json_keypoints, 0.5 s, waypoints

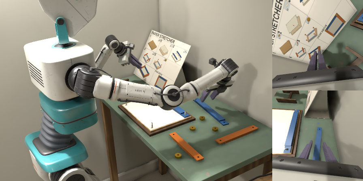R 643 -260 67, 14 57 -81, 97 -25 -1, 46. L 576 214 121, 68 11 -72, -55 -57 -61, 6. Base. Camera -365 -1206 771, 49 76 -43, 82 -56 -7
{"right": {"points": [626.4, -328.1, 164.0, 611.6, -251.6, 67.0, 675.3, -268.1, 66.6]}, "left": {"points": [493.4, 201.4, 208.0, 568.4, 206.6, 113.6, 582.7, 221.5, 129.3]}, "base": [0.0, 0.0, 0.000]}

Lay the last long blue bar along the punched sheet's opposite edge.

{"right": {"points": [631.0, -318.9, 115.8, 617.0, -243.0, 18.1, 681.1, -260.2, 18.0]}, "left": {"points": [493.4, 201.2, 208.2, 567.8, 205.8, 113.1, 583.2, 221.8, 130.1]}, "base": [-0.2, 0.0, 0.000]}
